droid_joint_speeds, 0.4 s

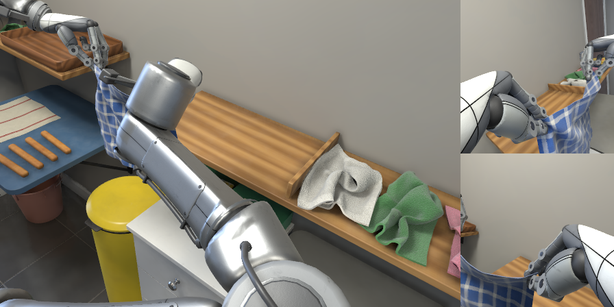R joints 93 77 -69 136 55 -43 91, 569 -64 1283, 22 52 -82, 86 29 41, 0, tips 18 44 133, 27 52 135, 6 47 134, -12 47 60. L joints 90 93 -65 134 97 -31 49, 547 158 1283, 9 -55 -83, -82 43 -38, 0, tips 18 -45 135, 28 -54 136, 8 -52 136, -11 -47 60. Torso joints 723. Base. Camera 162 -572 1637, 62 51 -60, 67 -74 7

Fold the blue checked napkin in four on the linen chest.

[-0.22, -0.04, -0.03, 0.04, -0.23, 0.03, 0.08, 1.00, 0.000, 0.000, 0.000, 0.000, 0.000, 0.000, 0.000, 0.000, 0.000, 0.000, 0.000, 0.000, -0.08, -0.02, -0.17, 0.05, -0.11, 0.11, -0.02, 1.00, 0.000, 0.000, 0.000, 0.000, 0.000, 0.000, 0.000, 0.000, 0.000, 0.000, 0.000, 0.000, 0.003, 0.000, 0.000, 0.000]
